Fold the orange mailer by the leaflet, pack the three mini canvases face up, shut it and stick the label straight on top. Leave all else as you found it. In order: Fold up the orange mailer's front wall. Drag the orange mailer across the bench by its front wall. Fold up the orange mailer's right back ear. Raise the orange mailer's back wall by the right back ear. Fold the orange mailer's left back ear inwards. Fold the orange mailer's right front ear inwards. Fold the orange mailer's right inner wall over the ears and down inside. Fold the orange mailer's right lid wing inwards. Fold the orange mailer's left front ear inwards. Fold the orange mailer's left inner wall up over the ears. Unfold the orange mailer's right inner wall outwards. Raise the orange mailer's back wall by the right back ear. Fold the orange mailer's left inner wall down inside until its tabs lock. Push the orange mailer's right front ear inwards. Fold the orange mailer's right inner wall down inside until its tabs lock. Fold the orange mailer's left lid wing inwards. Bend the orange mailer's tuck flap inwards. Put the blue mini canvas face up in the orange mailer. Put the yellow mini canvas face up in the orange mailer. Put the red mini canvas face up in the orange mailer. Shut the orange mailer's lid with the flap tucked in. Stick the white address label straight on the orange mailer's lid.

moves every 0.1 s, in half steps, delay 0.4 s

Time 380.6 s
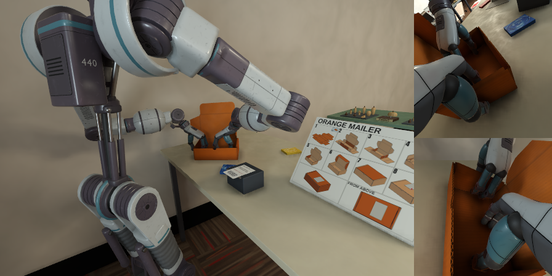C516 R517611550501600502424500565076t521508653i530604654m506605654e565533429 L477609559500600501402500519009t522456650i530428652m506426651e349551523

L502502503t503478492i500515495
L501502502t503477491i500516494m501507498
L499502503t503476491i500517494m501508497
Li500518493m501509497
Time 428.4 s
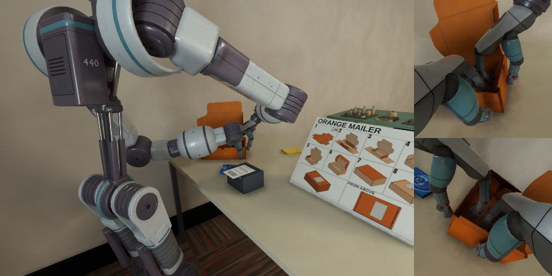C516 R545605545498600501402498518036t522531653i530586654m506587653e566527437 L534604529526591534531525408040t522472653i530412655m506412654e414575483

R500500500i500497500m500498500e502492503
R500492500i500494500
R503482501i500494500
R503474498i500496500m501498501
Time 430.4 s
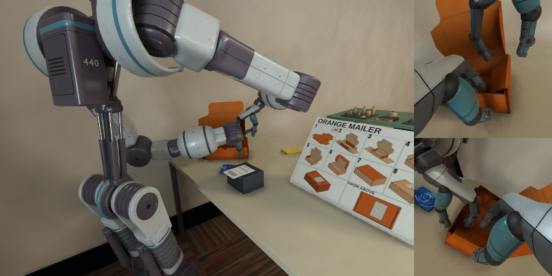C516 R551582542498600500402498518055t521520653i530595655m506596655e574517432 L534603529526591534532525408040t522472653i530412655m506412654e414575483

R537508505490536511500t500488500i500511500m500511500
R534512511490536511500t500488500i500511500m500511500
R531516518492538510500m500508500e499504496
R524518525492538510500e498504501
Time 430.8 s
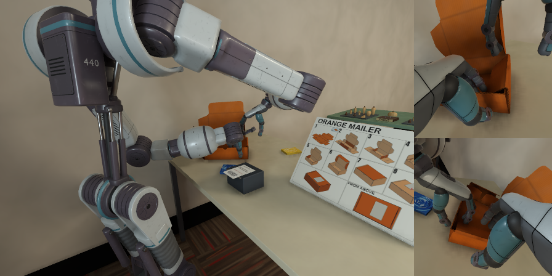C516 R558582541492600496408494538076t521510654i530607655m506607655e576517428 L534604529526591534531525408039t522472653i530412655m506412654e414575483

R519518528492536510500
R511518531492536510500
R506520532492536510500 L500500500i500499500
R501522531492536510500
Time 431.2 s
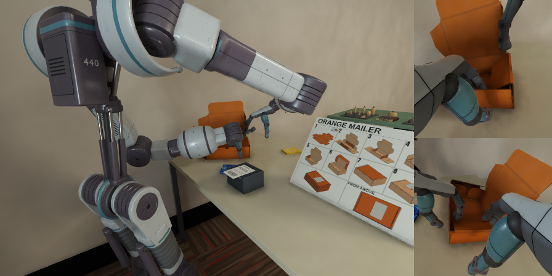C516 R565584543482598492422491562105t521495654i530621655m506620655e575518426 L534604529526591534531525408039t522472653i530413655m506412654e414575483

R497524528492538510500
R491524527491538508500
R489524527491536508500
R484522527494536509500e497508492
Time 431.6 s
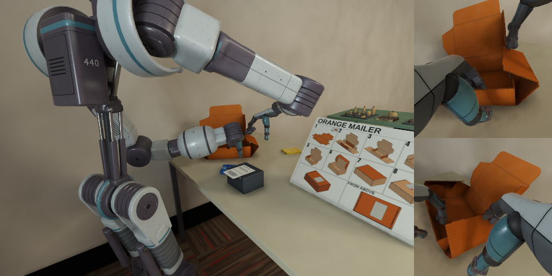C516 R567587549473596492441490580107t521494654i530621655m506621655e574520428 L534604529526591534531525408039t522472653i530413655m506412654e414575483

R481528522492536510500
R475530516489536509500
R470528513489534509500
R468520509494522506500t502502500 Lm500501500
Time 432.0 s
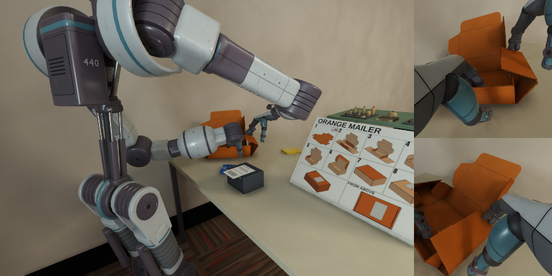C516 R566591555464593494465492594106t521494654i530621655m506621654e572523428 L534603529526591534531525408040t522472653i530412655m506412654e414575483

R464518504498510501500t502503501i499499500m500499500
R468514502t501507502i499496501m500498500
R472512501t501506501
R481508500m500498500
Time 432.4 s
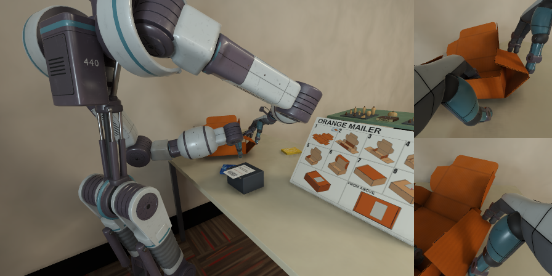C516 R562596559456590499491497600109t520493653i530621655m506622655e572525426 L534604529526591534531525408040t522472653i530412655m506410655e414575483

R487504502t500503500i500498500
R493504500t500501500i500499500 Li500501500
hold
Rt501499500
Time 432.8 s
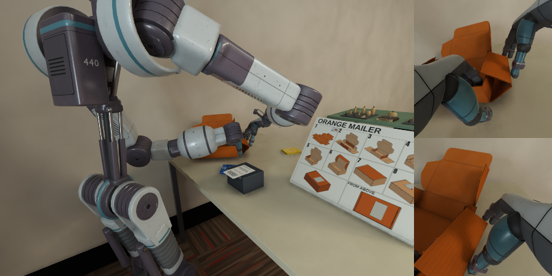C516 R555599560455589500495497600101t521498655i529619655m506620655e571527425 L534604529526591534531525408040t522472653i530412655m506412655e414575483

Rt501498500i500502500m500501500
R500498500 L498500501
R504494499t501497500i500503500m500502500 L489498502
R512488500t501496499i500503499m500503500 L479494504
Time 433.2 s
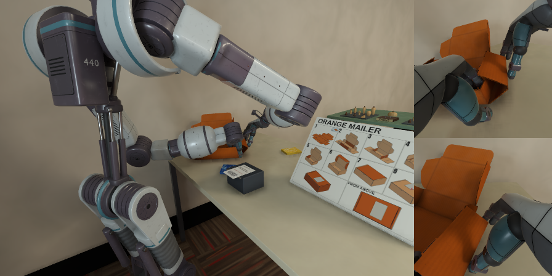C516 R554600560456590500495497600099t521499654i529617656m506619655e571527424 L534604529526591534532525408040t522472653i530412655m506412655e414575483

R517480496t500495499i500504499m500504500 L471486503
R517474493 L469478504
R514470493e516478492 L473470503e480500513
R509468492500498500500 L479462501e488498515
